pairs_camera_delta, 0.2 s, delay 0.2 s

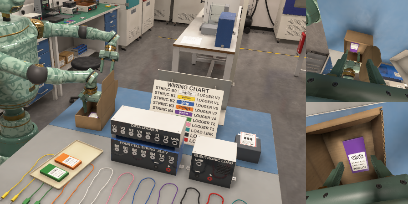R -340 52 1663, -5 88 47, -98 -13 16, 69. L -280 -184 1779, -16 98 -13, 98 14 -16, 50. Base. Camera 893, 5 -88 -46

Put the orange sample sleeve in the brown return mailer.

R: position x=-4 y=-33 z=-52 rotation rx=-0.4 ry=+7.6 rz=+4.5 | L: position x=+0 y=+0 z=+0 | base forward=+0 left=+0 turn_left=+0.0
